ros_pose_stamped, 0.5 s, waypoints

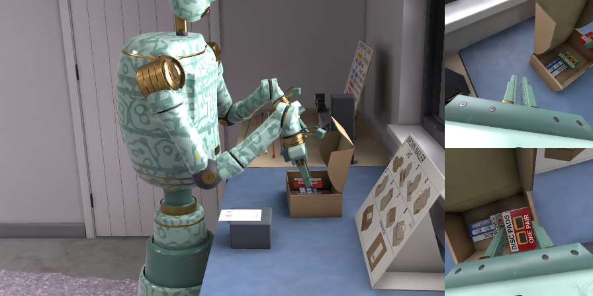R 459 -99 108, 31 3 -95, 12 -99 1, 53. L 418 203 169, 64 -27 -72, -54 -83 -17, 10. Base. Camera 638 -1770 702, -25 93 -28, 97 24 -4
right_pose: {position: {x: 0.4589, y: -0.0992, z: 0.1081}, orientation: {x: -0.986, y: -0.061, z: -0.158, w: 0.007}}
right_gripper: {position: 0.0532}
left_pose: {position: {x: 0.4179, y: 0.2027, z: 0.1689}, orientation: {x: 0.880, y: -0.292, z: 0.374, w: 0.029}}
left_gripper: {position: 0.0099}
base: {forward: 0.0000, left: 0.0000, turn_left: 0.000}

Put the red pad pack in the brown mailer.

right_pose: {position: {x: 0.4515, y: -0.0435, z: 0.1095}, orientation: {x: -0.982, y: -0.098, z: -0.158, w: 0.017}}
right_gripper: {position: 0.0459}
left_pose: {position: {x: 0.4181, y: 0.2026, z: 0.1689}, orientation: {x: 0.880, y: -0.292, z: 0.374, w: 0.029}}
